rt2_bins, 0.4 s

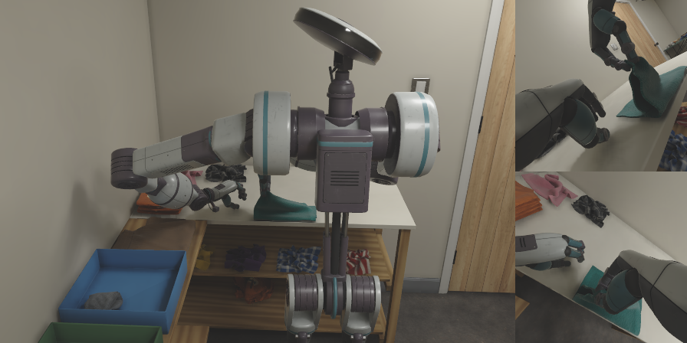R 543 224 926, -25 1 -97, 97 0 -25, 0, tips 22 48 152, 29 68 154, 6 66 153. L 615 335 842, 48 -42 -77, -59 50 -64, 26, tips 21 -35 153, 30 -81 154, 6 -81 155. Base. Camera -1253 176 1815, 91 4 -41, 4 -100 0

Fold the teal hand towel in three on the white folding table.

0 123 127 130 126 126 128 255 128 128 128 128 128 128 128 128 128 128 128 128 128 128 128 199 128 128 128 128 128 128 128 128 128 128 128 128
